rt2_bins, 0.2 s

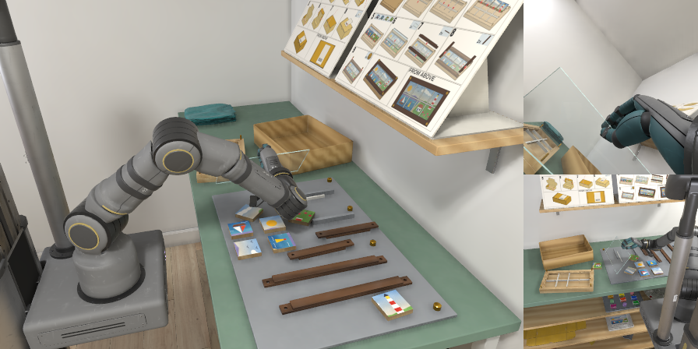R 469 206 160, 0 91 -41, -2 41 91, 0, tips 13 36 103, 17 46 105, 4 47 105. Base. Camera 245 -789 631, 19 87 -45, 97 -23 -3

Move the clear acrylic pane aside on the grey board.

0 128 128 128 128 128 128 255 128 128 128 128 128 128 128 128 128 128 128 128
